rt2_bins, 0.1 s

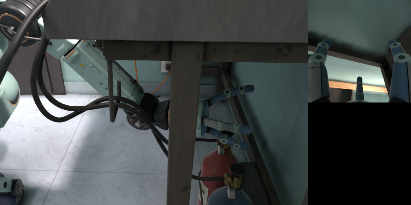R 128 839 496, 27 96 9, 13 -13 98, 142, tips 0 -82 147, 71 41 147, -71 41 147. Camera 690 651 884, -85 -4 -52, -4 100 0

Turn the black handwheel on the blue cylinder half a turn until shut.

0 138 125 127 124 129 112 0 128 128 128 128 128 128 128 128 128
